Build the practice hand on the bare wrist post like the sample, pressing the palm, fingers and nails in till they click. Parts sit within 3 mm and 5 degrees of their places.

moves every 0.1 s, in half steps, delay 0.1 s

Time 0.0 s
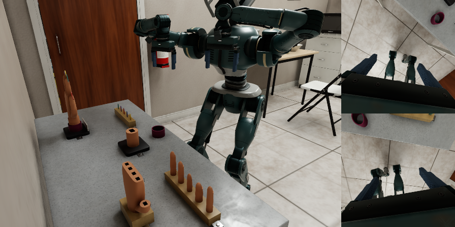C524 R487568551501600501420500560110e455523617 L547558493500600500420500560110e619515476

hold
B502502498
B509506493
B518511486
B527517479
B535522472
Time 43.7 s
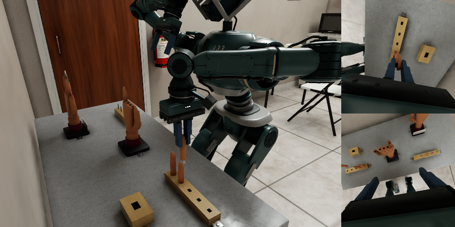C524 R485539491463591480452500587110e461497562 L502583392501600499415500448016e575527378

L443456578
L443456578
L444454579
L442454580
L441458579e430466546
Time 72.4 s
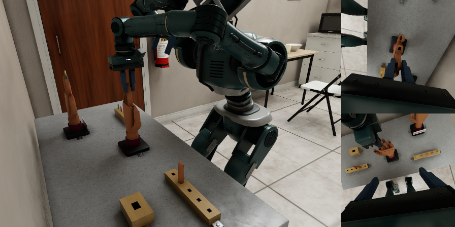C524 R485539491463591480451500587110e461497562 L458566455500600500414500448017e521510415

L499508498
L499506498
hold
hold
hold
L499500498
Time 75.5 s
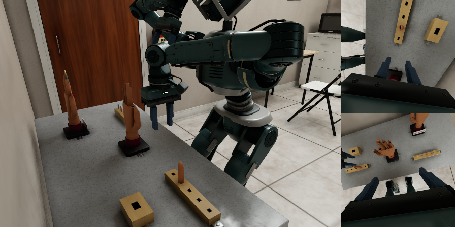C524 R485539491463591480451500587110e461497562 L490584412500600500415500448040e557519384

L552552433
L542556444
L529550460
L517538475
L508524487
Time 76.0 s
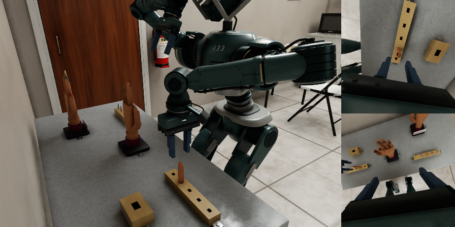C524 R485539491463591480451500587110e461497562 L501598397500600500415500448040e572528378

hold
L500502500
hold
hold
L498510501
L498522501
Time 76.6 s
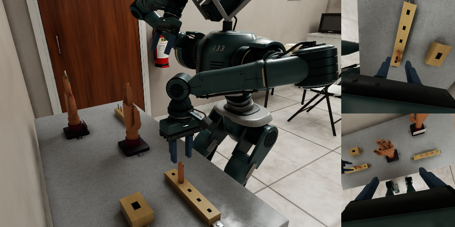C524 R485539491463591480452500587110e461497562 L502600396500600500415500448040e573530377

L498536501
L498542501
L500538500e490506499
L500526500
L500512500
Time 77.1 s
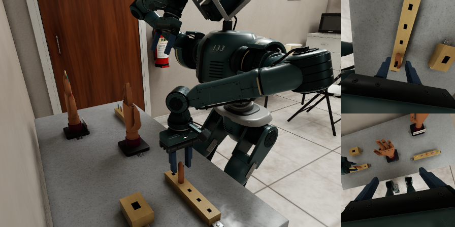C524 R485539491463591480451500587110e461497562 L502610396500600500415500448040e571532377

hold
hold
L500500500500500500460
hold
hold
hold
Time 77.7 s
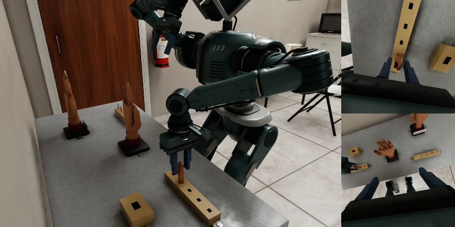C524 R485539491463591480451500587110e461497562 L502611396500600500415500448029e571533377

hold
hold
L500498500
L500486500
L500470500
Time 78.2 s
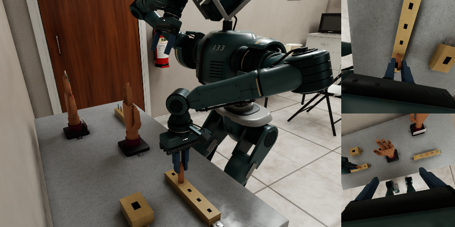C524 R484539491463591480452500587110e461497562 L502610396500600500415500448016e571533377

L496446505
L489426512
L473422532
L459428551e452458517
L451434560e440458522
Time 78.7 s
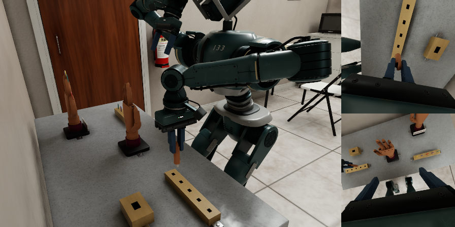C524 R485539491463591480452500587110e461497562 L498593401500600500415500448016e570527378

L450436563e441458526
L450436563
L449436562
L450438563
L449438564
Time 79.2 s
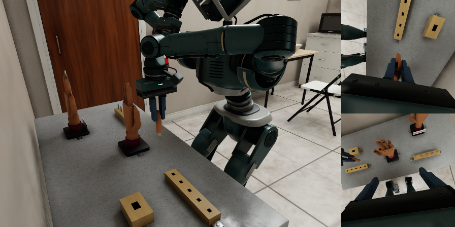C524 R485539491463591480452500587110e461497562 L484575418500600500415500448016e554516386

L449438564500502500500
L447444565e441468553
L444458572e438472559
L443474578e436482563
L447492573
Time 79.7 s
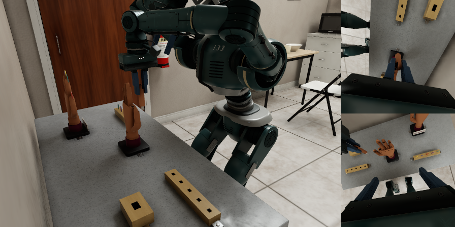C524 R485539491463591480452500587110e461497562 L470561437501600500414500448016e537508400

L453502564
L468512542
L484518523
L495514508
hold
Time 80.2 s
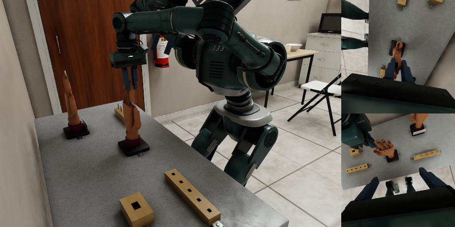C524 R485539491463591480452500587110e461497562 L461563450500600500414500448016e525508411

hold
L500500500
hold
L497502502
L495506503
L497510502
L500512500
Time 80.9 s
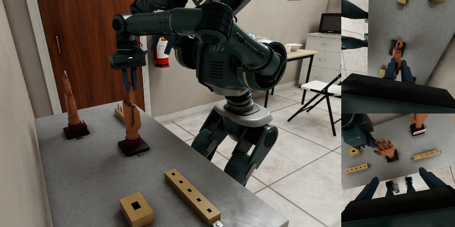C524 R484539491463591480452500587110e461497562 L460564450500600500414500448016e524509411

L502516499
L500518500
hold
hold
L500500500
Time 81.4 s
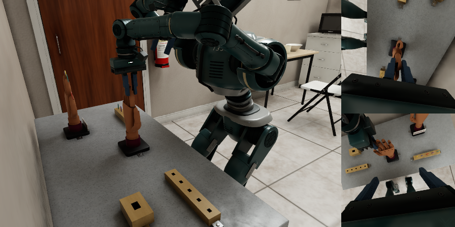C524 R485539491463591480452500587110e461497562 L460568450500600500414500448016e524510411

hold
L500502500
L500510500
L500518500
L500524500
L500532500
L499534498
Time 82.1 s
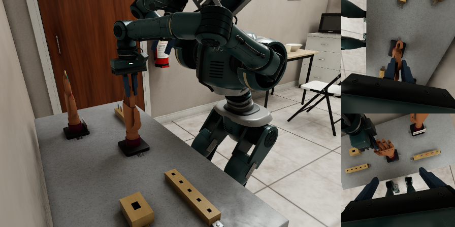C524 R485539491463591480451500587110e461497562 L460569450499600500414499448016e524511410

L499530498
L499520498
L497510499
L497508499
hold
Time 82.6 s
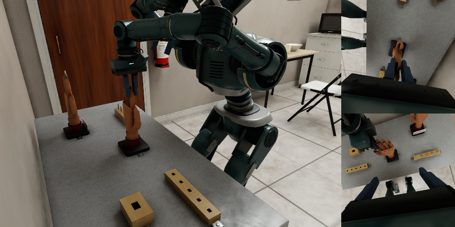C524 R485539491463591480452500587110e461498562 L460569450500600500414500448016e524511410

hold
hold
L497502499
L497498499
L497496499
hold
hold
L497496499500500500520
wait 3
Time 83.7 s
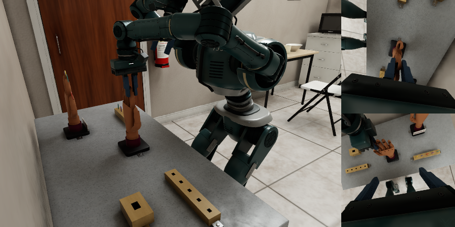C524 R485539491463591480452500587110e461497562 L460569450500600500414500448017e524511410

L500498500
hold
hold
hold
R495504503499502498460 L500492500
R485514510499506498460e498506518 L501478497
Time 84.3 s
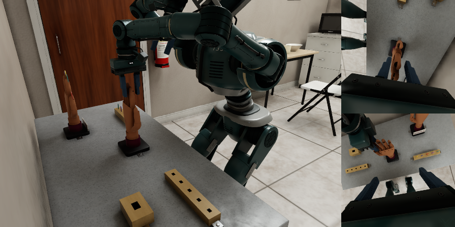C524 R484539491463591480452500588110e461497562 L460568450500600500414500448036e524511411

R469528522499512498460 L506454498500500500540
R454540532499518496460 L512430500500500500540e517466508
R441552541497522492460 L518430502499508498540
R433560548497526492466 L522452507497522499540
R432564549497526492500 L525472510496532501540
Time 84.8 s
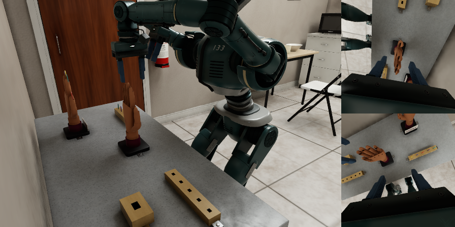C524 R473549499465592484466504594066e458505572 L463554450500600500412500452065e527505412

R432564546497526492500 L529480512494536502540
R442560543499528491500 L533484514496536501500
R452554536499530491500 L535484518496536501500
R463542527497530492500e506526527 L534484516496536501500
R473532520497530492500 L534484516496536501500
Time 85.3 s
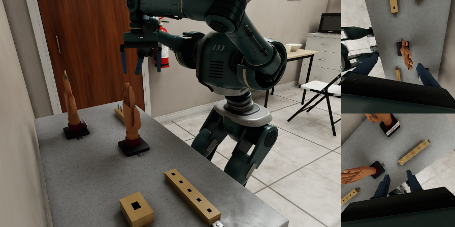C524 R458566511470595491492507599045e456521587 L472548454498600495401497485109e531502410

R479528516497532492500 L535486518496536501500
R481528515498534489500 L534486519496536501500e516486499
R482528516498534489500 L534484519496534501500
R482528516498534489500 L535484518496534501500
R481528515496532491500 L535484518496536501500
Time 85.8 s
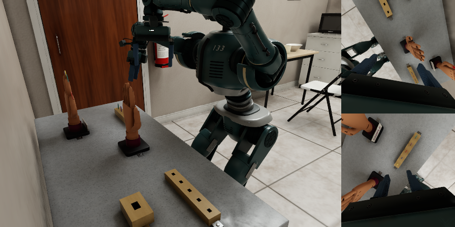C524 R452574516477597497524509597045e457526591 L482544459495599492402496519110e535499409

R483530514496532491500 L534484519496536501500
R484530515498534489500 L534484519496536501500
R483530514498534489500 L535484518496536501500
R483530514498534489500 L535484518496534501500
R483530514496532491500 L534486519496534501500
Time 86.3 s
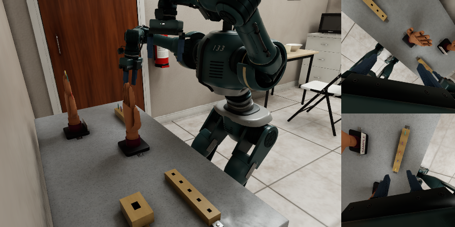C524 R447582519486599501554507584045e457531593 L491540464490599490414497551110e538497408

R483530514496532491500e504508507 L534486519496536501500
R484530513498534489500 L535484518496536501500
R484528513496534491500 L533484517496534501500e511490502
R484530513496532491500 L530486516496532501500
R486526511497528492500 L524488515496526501500
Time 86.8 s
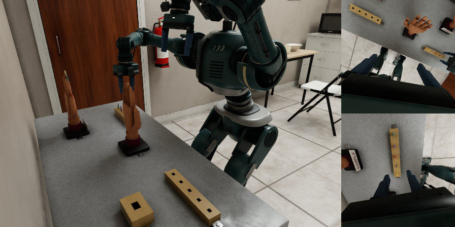C524 R443590523496600501578503562045e458534596 L500535469485598489436499576110e540496408

R490518507498520494500 L518492510497518499500
R493510504499512496500 L510496505500510500500
R497504502 L504498502500504500500
L500500500
hold
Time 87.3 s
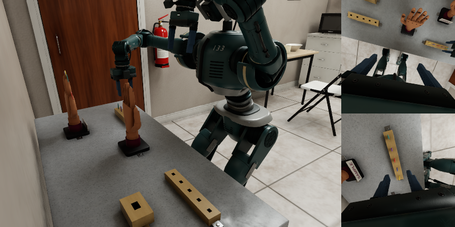C524 R441593524500600500586500551045e458536597 L504534471484598490445500584110e541495408

hold
R497514502500500500478
R492530505
R486554511
R481572515
R481574515497500499500
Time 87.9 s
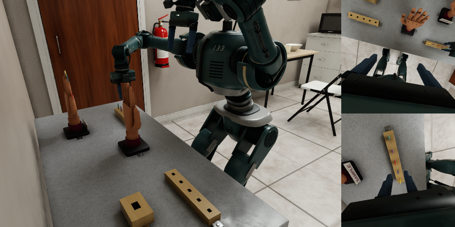C524 R439600526501600500586500551027e458538598 L504534471484598489445500584110e541495409

R486562511
R493548507e498508497
R497534502e497500495
R498516501
R500504500
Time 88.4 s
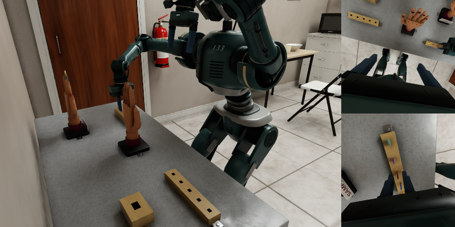C524 R436615528501600499586500551023e458542598 L504534471484598489445500584110e541495409

hold
R502498499500500500476
R500500500
hold
R500500500
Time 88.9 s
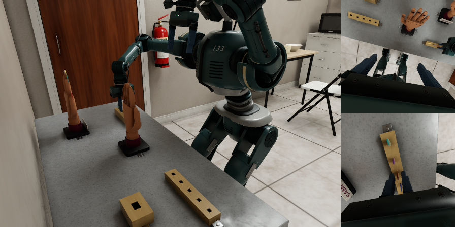C524 R436616528501600499586500551014e458542598 L504534471484598489445500584110e541495409

hold
hold
R500498500
R500484500
R502466499
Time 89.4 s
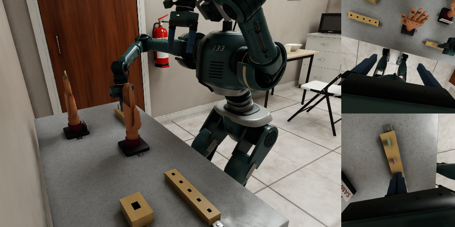C524 R436616528501600499586500551001e458542598 L504534471484598489445500584110e541495409

R503444493
R505428482
R513424458
R522428435
R529434424
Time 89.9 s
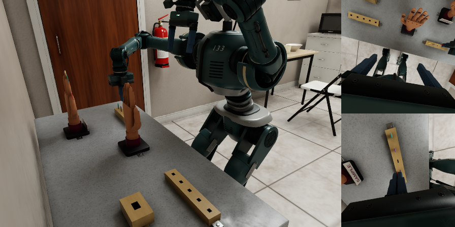C524 R438599522501600499586500551001e457538596 L504534471484598489445500584110e541495409

R530438421e471458430
R530438421e476456430
R529438419e481456427
R529440419
R531444420
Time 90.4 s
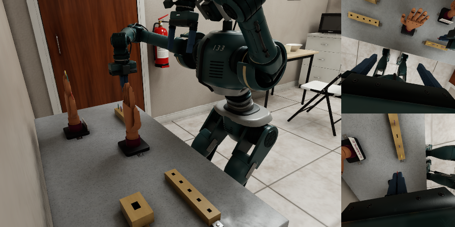C524 R446581500501600499586500551001e450527577 L504534471484598489445500584110e541495409

R538452418
R543460415
R546472413
R552484411e509476411
R555494412e514480412
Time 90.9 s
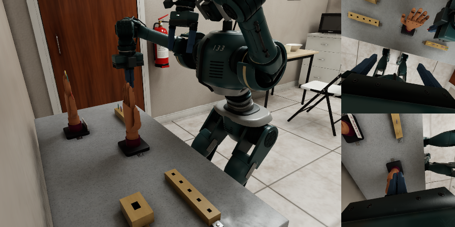C524 R457570477501600500586500551001e448519554 L504534471484598489445500584110e541495409

R556498414e519486411
R557500415499498498500e522492412
R551500421
R531504430
R507510445
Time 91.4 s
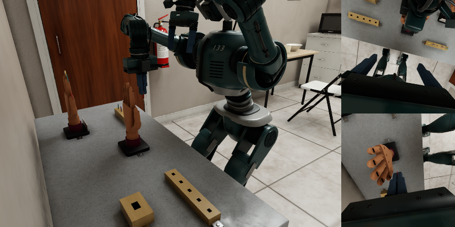C524 R471570454501600500585499552001e454515529 L504534471484598489445500584110e541495409

R489512462
R482510476
R486506490
hold
hold
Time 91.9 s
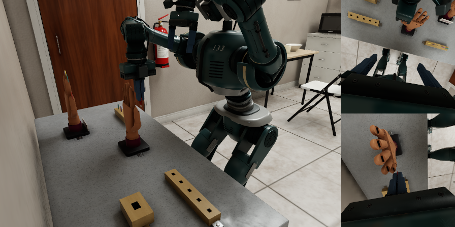C524 R469572446501600499585499552001e456517520 L504534471484598489445500584110e541495409

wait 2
R493504497
R486508497
R485512495
R485512495
R492512498
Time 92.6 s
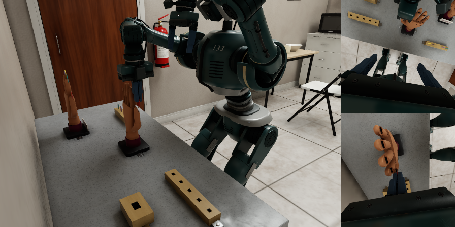C524 R466574446501600499585500552001e456519520 L504534471484598489445500584110e541495409

R497512499
R500514500
R500518500
R500522500
R499520498
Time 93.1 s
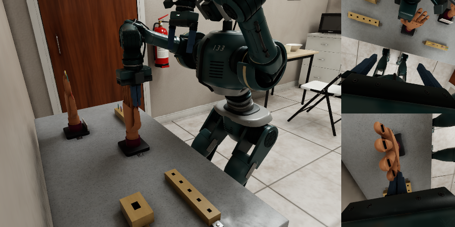C524 R465577446501600499585499552001e455521520 L504534471484598489445500584110e541495409

R499518498
R499518498500500500500
R500512500
R500506500
L499500498
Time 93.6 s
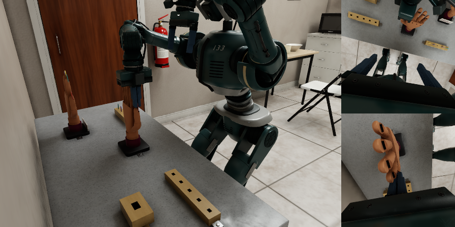C524 R465578446501600499586500552001e455521520 L504534471484598489445500584110e541495409

hold
hold
R499500498
R500496500
R500494500
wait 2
R500494500500500500515
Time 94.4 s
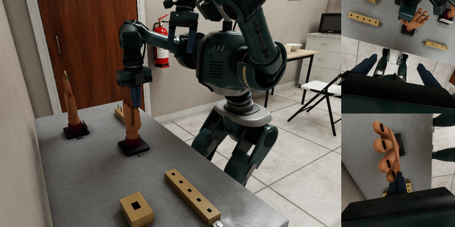C524 R465578446501600499585499552001e455521520 L504534471484598489445500584110e541495408

hold
hold
hold
R500494500500500500508
R500478500
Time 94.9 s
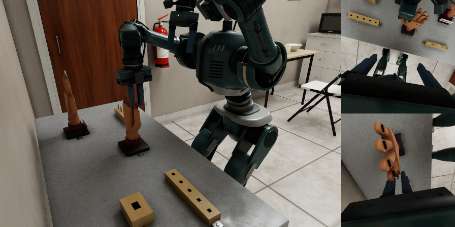C524 R465577446501600499585499552016e455520520 L504534471484598489445500584110e541495409

R501452502
R505424504
R523422521
R549444547e505456537
R544472572
